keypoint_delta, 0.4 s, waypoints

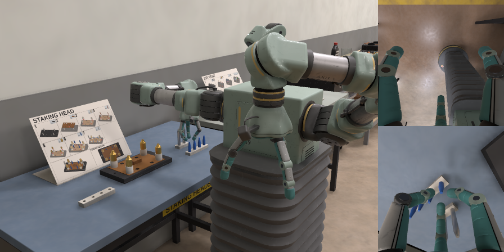R -9 608 1773, 0 100 0, -93 0 37, 27, tips 0 -22 146, 18 11 146, -19 11 147. L 149 332 721, 0 100 0, -99 0 14, 142, tips 0 82 147, 71 -41 147, -71 -41 147. Base. Camera 698, -1 30 95, 100 2 0

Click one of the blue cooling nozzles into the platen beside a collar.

R499551500505500499496500501t500500500i500500500m500500500 L500500500500499500500500500 B500500500
